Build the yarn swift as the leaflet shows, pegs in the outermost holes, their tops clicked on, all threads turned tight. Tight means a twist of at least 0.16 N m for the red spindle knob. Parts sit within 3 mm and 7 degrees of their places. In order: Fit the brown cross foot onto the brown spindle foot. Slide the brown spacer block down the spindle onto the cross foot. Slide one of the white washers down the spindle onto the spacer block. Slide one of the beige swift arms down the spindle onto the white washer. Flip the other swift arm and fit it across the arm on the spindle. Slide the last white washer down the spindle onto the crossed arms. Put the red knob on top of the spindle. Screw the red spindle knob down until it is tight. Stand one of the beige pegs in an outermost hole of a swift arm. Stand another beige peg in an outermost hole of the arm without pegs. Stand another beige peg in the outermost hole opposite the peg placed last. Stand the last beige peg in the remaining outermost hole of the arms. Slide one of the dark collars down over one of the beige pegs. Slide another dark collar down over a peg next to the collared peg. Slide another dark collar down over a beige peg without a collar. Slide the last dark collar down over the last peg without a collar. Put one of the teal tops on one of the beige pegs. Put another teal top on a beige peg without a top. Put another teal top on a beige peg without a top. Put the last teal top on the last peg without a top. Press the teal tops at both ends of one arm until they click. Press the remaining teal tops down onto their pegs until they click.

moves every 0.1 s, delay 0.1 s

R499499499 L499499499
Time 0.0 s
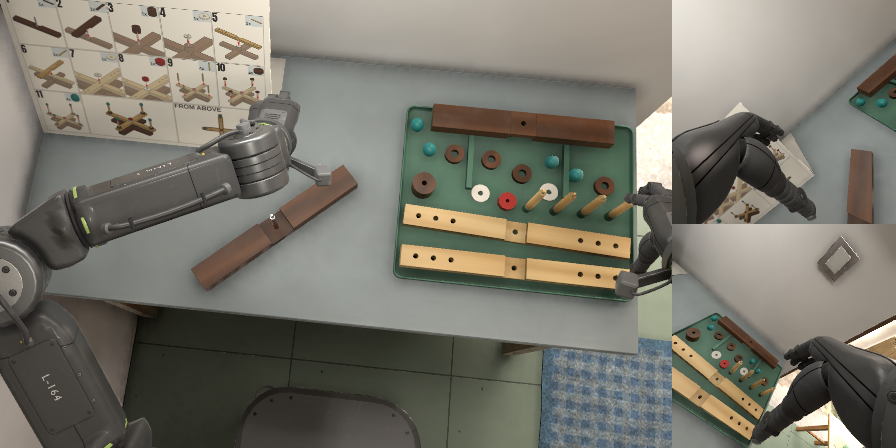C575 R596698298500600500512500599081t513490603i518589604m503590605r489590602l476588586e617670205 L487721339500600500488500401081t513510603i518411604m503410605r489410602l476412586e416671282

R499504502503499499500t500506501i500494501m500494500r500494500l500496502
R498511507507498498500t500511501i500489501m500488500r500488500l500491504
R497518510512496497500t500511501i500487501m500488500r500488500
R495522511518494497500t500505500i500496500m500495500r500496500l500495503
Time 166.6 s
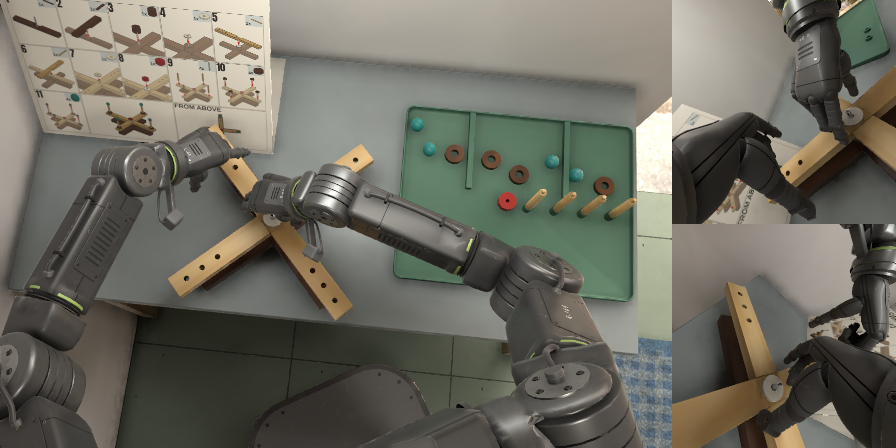C575 R478759322497600503404496528061t515498604i516585605m504558600r492534555l482533549e569713283 L459749339504600508419508442061t513511603i513411604m505463562r491467556l482467550e419687254

Rt498494499i503503499m501522501
Rm500508500
Ri501502500
R501497499t500507501i500494501m500496500 Lt500493501i499503501
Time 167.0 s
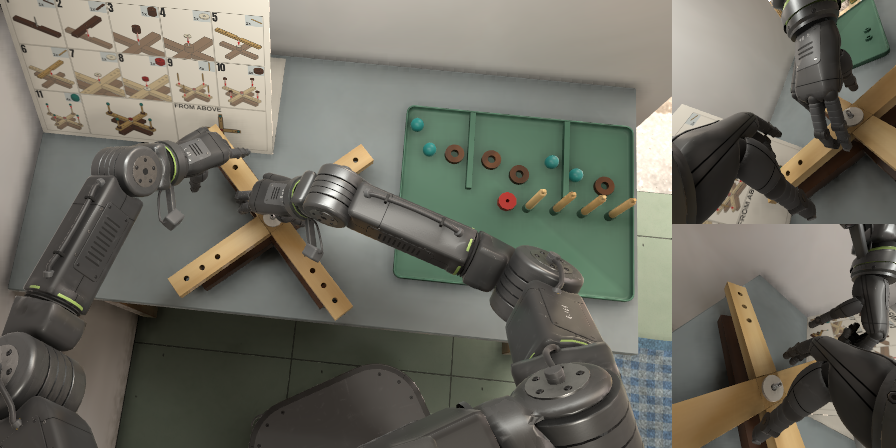C575 R478759322497600503404496528081t512489603i520589604m505589605r492534555l482533549e569713283 L459749338504600508419508442061t513511603i513411604m505463562r491467556l482467550e419687254

R503488499t500512501i500487501m500490499 Lt500487501i499508501
R509479500500498500500t500513501i500486501m500489500 Lt500485501i500512501
R526478502500494500500t500512500i500488500m500488500 Lt500487500i500512500
R545484504500490499500t500505500i500495500m500488500e539484505 Lt500487500i500512500
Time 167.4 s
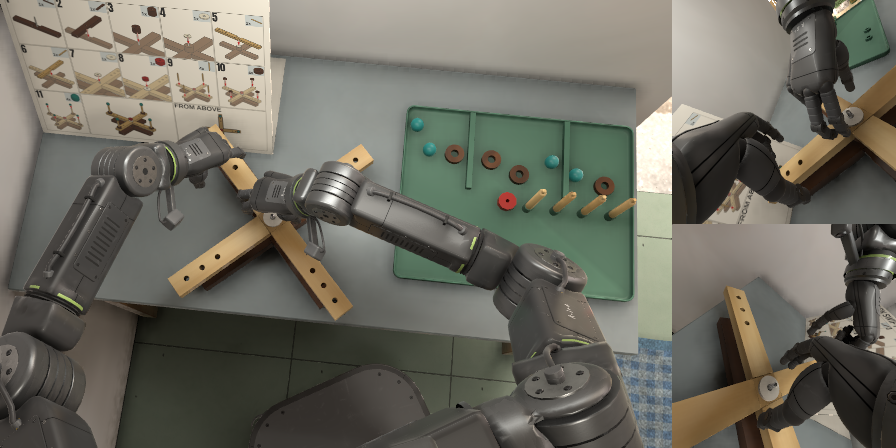C575 R480756323497600503404496527063t512502605i520576605m505579605r492534555l482533549e570712284 L459749338504600508419508442042t513497604i513422605m505463562r491467556l482467550e419687254

R561493505500487499500t500506500i500495500m500495500 Lt500486500i500513500
R569499506499485499500t500502500i500499500 Lt500486500i500513500
R572503506499484499500t500506500i500498500m500499500 Li500512500
R573504507499484499500t500501500m500498500 Lt500499500i500504500
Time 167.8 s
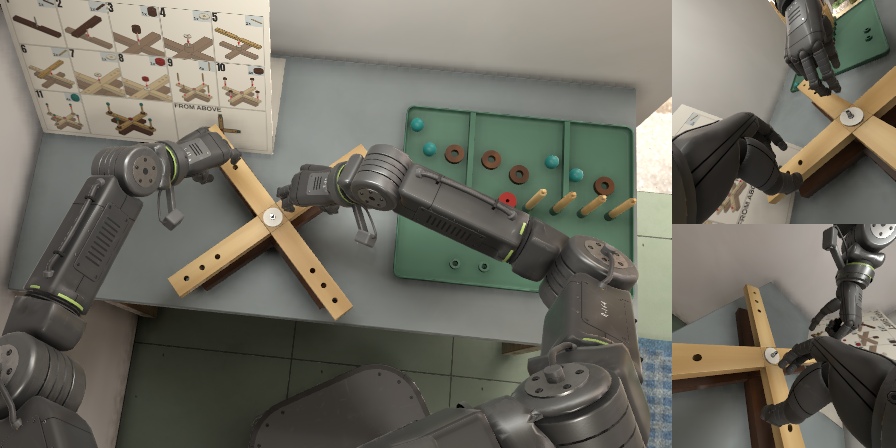C575 R497753324498600503401497514050t512508605i520570605m505572605r492534555l482533549e584707285 L459749338504600508419508442018t513481605i513438605m505463562r491467556l482467550e419687254

R573505507499484499500t500503500i500498500 Lt501489497i502513497m500500498r500499498l500500498
R573505507499484499500t501507500i500495500m500496500r500500498l501500499 Lt500498500i500503500m500500501r500499500l500500499
R573505507499483500500t500499500i500499500m500499500r499500500l500500501 Lt501493498i501508498m500500499r500500499
R573505507499483500500t500498500i500501500 Lt500503501i499497501m500500501r500500501l500500501
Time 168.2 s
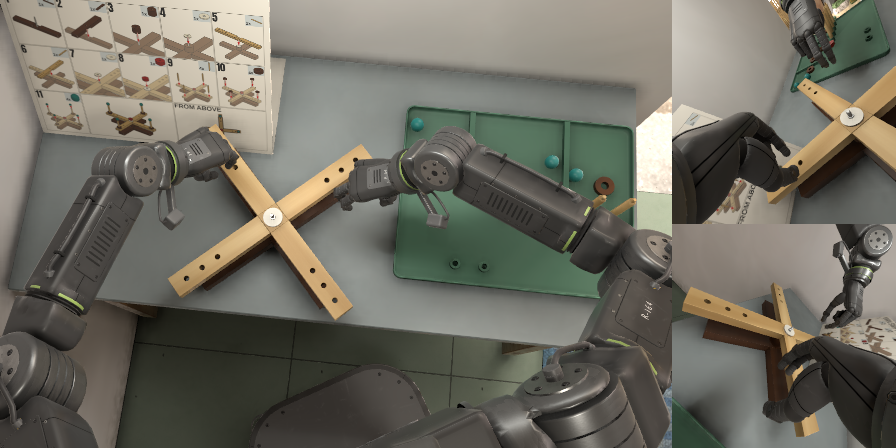C575 R519755327498600502400498497041t513513605i520567605m505568605r492534554l482533549e599697284 L459749339504600508419508442007t513474604i514446605m505464562r491466555l482467549e419687254

R573505507500484499500 Lt500495499i500505499m500500499r500501500l501500500
R573506507500484499500r500500501 Lt499504501i499496501m500500501r500500501l500500501
R572505507500484499500
R572505507499484499500
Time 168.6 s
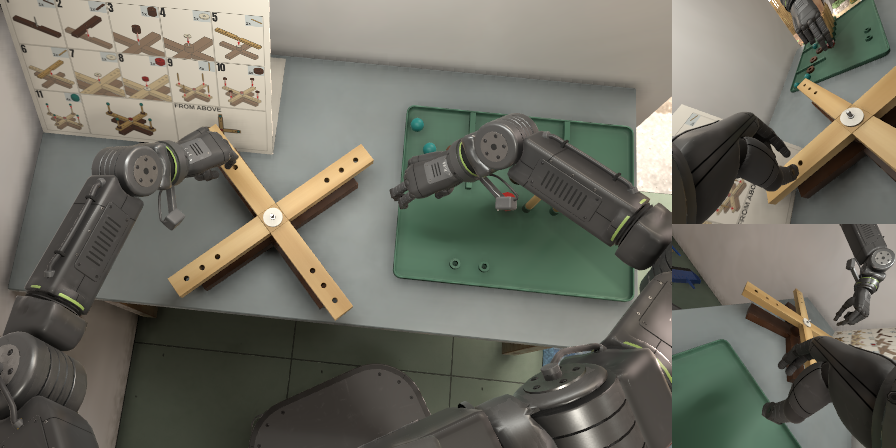C575 R542757329498600501402498480046t513510605i520569605m505569605r491534556l482533550e608689282 L459749339504600508419508442006t513474604i513447605m505464562r492466555l482467550e419687254

R572505506499484499500
R572506506499484499500
R570510506500484499500e502493505
R564515505500485498500e497494510
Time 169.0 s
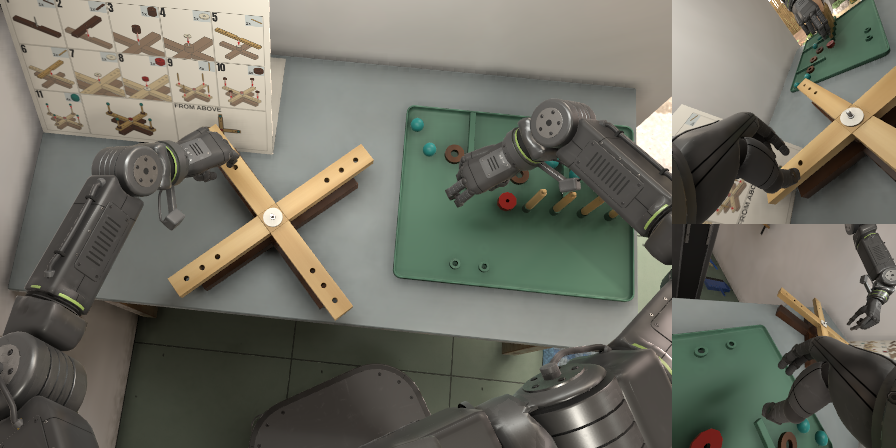C575 R564759331498600500407498464046t513510605i520569605m505569605r491534556l482533550e612685281 L459749339504600508419508442011t512477604i513444605m505464562r491466556l482467550e419687254

R548522503500489498500e492499513
R529524501
R513520500500497499500
hold
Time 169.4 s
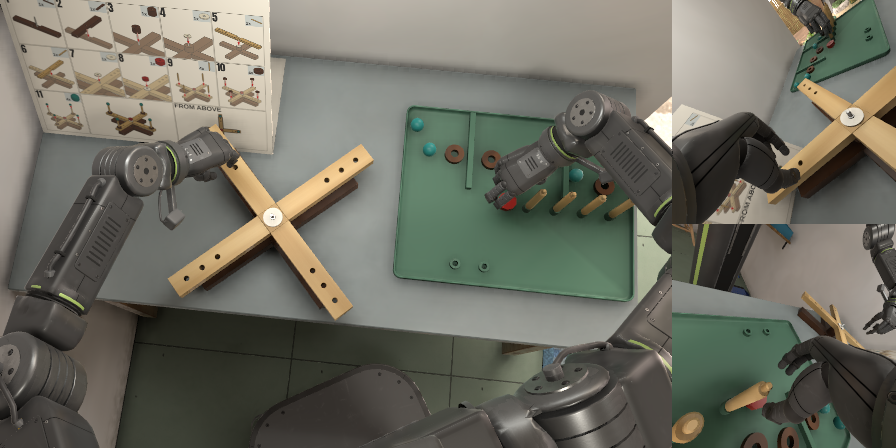C575 R579765333499600500412499453046t513510605i520569605m505569605r491534556l482533550e611684284 L459749339504600508419508442011t512477604i513444605m505464562r491466556l482467550e419687254

hold
R501501498
hold
hold
R500506499
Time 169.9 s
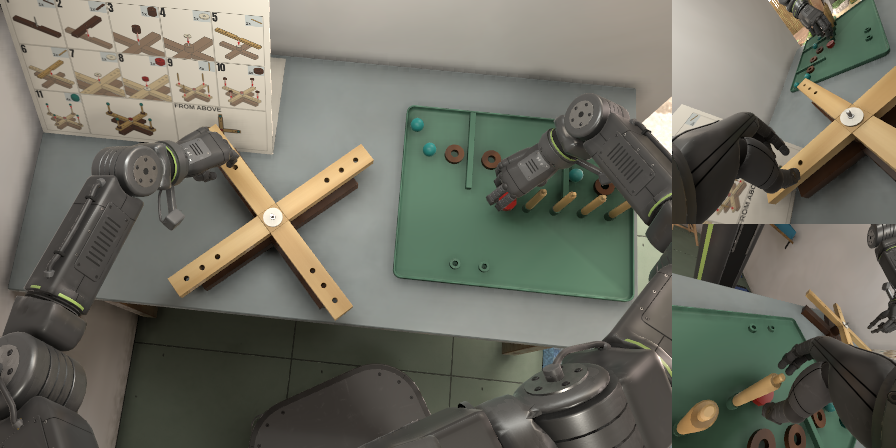C575 R579767333499600500412499453046t513510605i520569605m505569605r491534556l482533550e609686284 L459749339504600508419508442011t512477604i513444605m505464562r491466556l482467550e419687254

R499512499
R499519498
R499522498
R500521498501500499500
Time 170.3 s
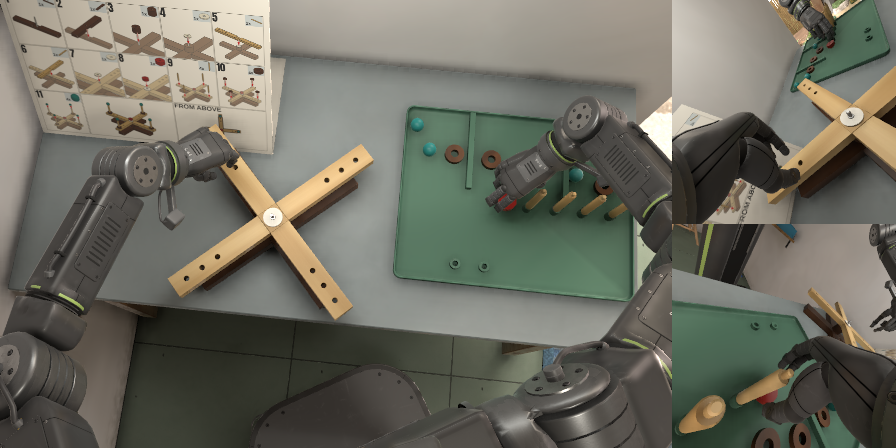C575 R579770333499600500412499453046t513510605i520569605m505569605r491534556l482533550e607688285 L459749339504600508419508442011t512477604i513444605m505464562r491466556l482467550e419687254

R499518498
R499511498
hold
hold
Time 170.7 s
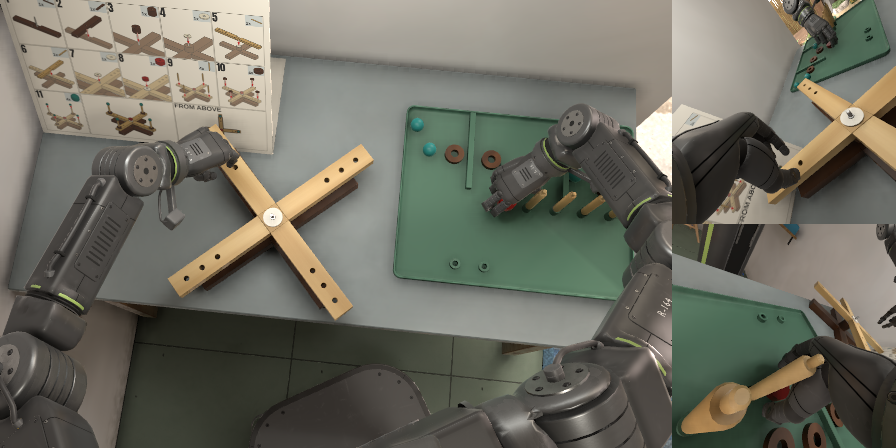C575 R579777333500600500412500453046t513510605i520569605m505569605r491534556l482533550e604691285 L459749339504600508419508442011t512477604i513444605m505464562r491466556l482467550e419687254

R500500499
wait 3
Rt500503500i500497500m500497500
Rt500505500i500495500m500495500
Ri500495500
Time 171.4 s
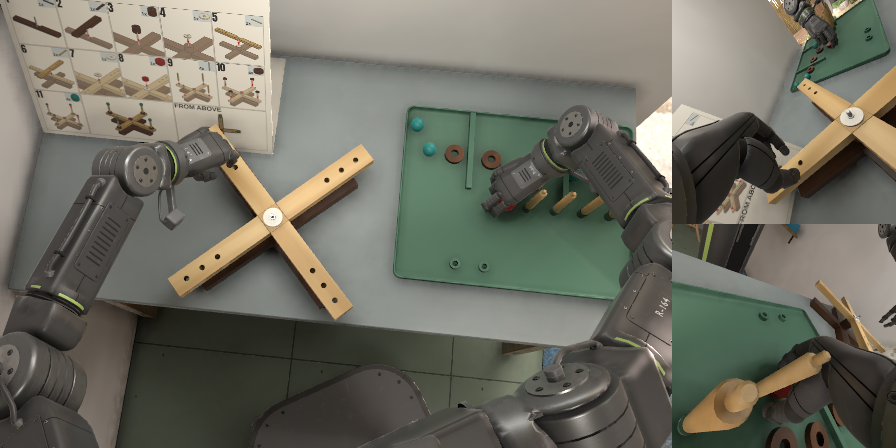C575 R579777333500600500412500453045t513511605i520568605m505568605r491534556l482533550e603692286 L459749339504600508419508442011t512477604i513444605m505464562r491466556l482467550e419687254

Rt500505500i500495500m500495500
Rt500504500i500495500m500495500
Rt500504500i500495500m500495500
Rt500504500i500495500m500495500
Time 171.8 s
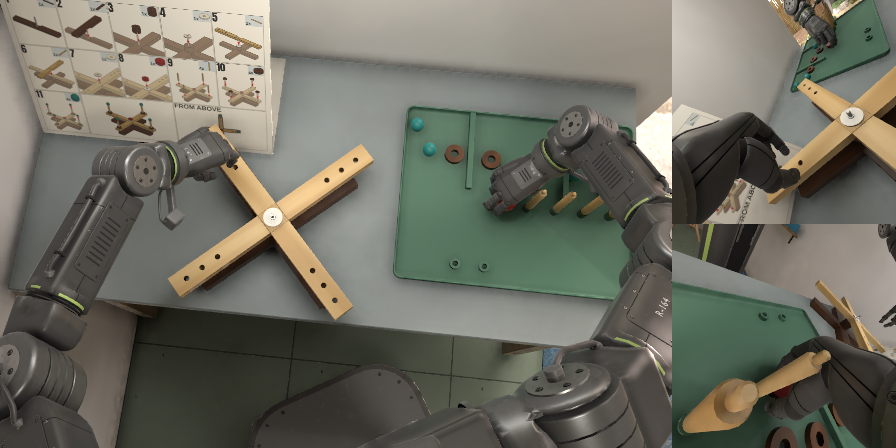C575 R579777333500600500412500453032t513517605i520561605m505562605r491534556l482533550e603692286 L459749339504600508419508442011t512477604i513444605m505464562r491466556l482467550e419687254

Rt500505500i500495500m500495500
Rt500502500i500494500m500495500
Rt500503499i500498499m500499499
Rt500510498i499497499m500497499r500500498l501500498
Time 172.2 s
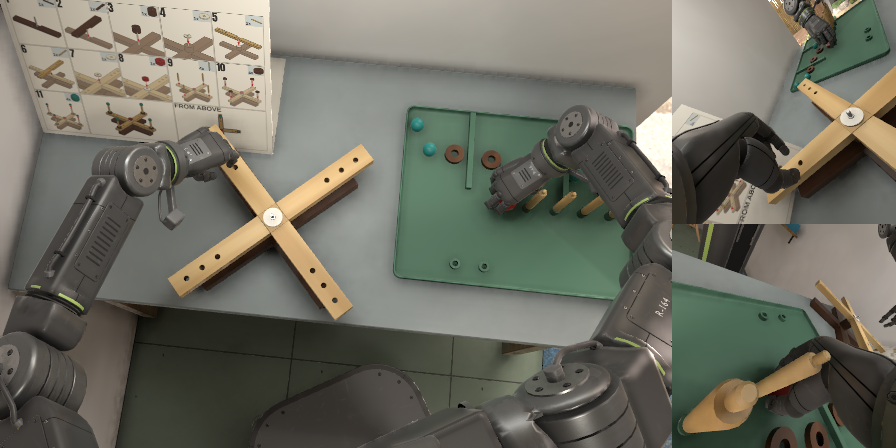C575 R579777333500600501412500453026t513519605i520556606m505557606r491534556l482533550e603692286 L459749339504600508419508442011t512477604i513444605m505464562r491466556l482467550e419687254

Rt501516496i499495498m500495498
R499497499t501517495i499493498m500493497r500500497
R497490498t502516496i499492498m500492497l501500498
R493481498500499500500m500491497r500500498
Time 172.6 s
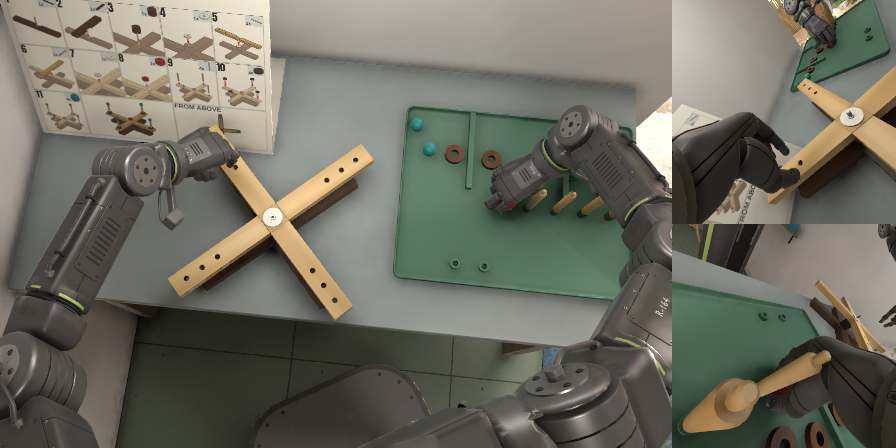C575 R579777333500600500412500453023t513521604i520556605m505558605r491534554l482533549e603692286 L459749339504600508419508442011t512477604i513444605m505464562r491466556l482467550e419687254

R478474496500498500500t501515496r500500498l500500498
R462471495500497500500m500492497r500500498l500500498
R445473493500496500500
R436476492500495500500r500500498l500500498e495498508
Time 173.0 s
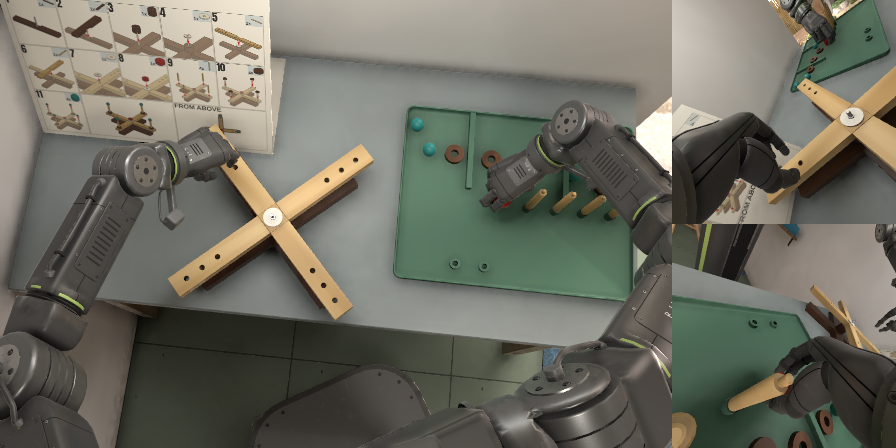C575 R574771332501600501413501451023t513521604i520556605m505557605r492534551l482533546e607689285 L459749339504600508419508442011t512477604i513444605m505464562r491466556l482467550e419687254

R431480491500495501500e488503511
R429482491500495501500
R428483491500495501500r500501498l500501499
R428483491500495501500
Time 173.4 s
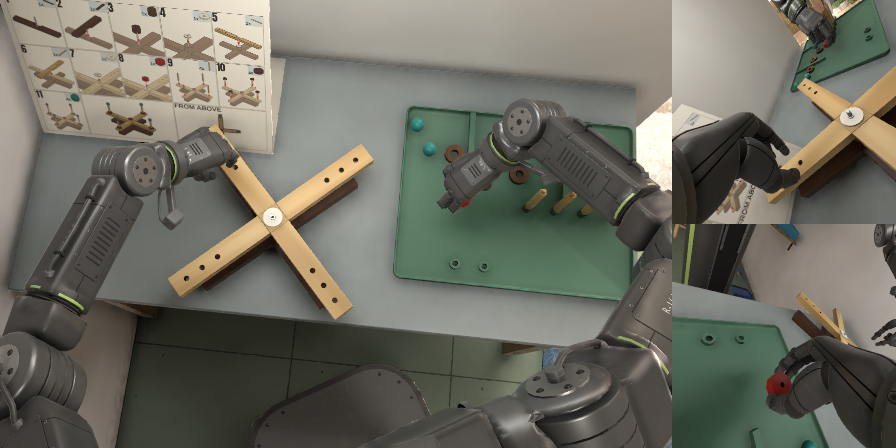C575 R554765330501600501415501447023t513521604i520556605m505557605r492534549l482533544e605688287 L459749339504600508419508442011t512477604i513444605m505464562r491466556l482467550e419687254

R428483491500495500500e469511519
R428484491500495500500e466508522
R428484492500495500500r500501499l500501499e462507523
R429484492500495501500e459504524
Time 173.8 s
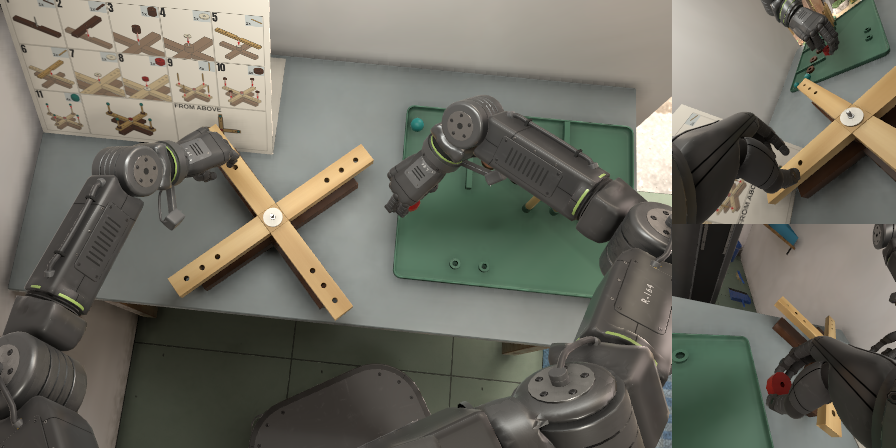C575 R532760328501600501418501442023t513521604i520556605m505557605r492535548l482534544e597692292 L459749339504600508419508442011t512477604i513444605m505464562r491466556l482467550e419687254

R429483491500494501500e456502524
R429483491500494501500e452502523
R429483491500495500500e448503521
R429484491501495500500e445498522
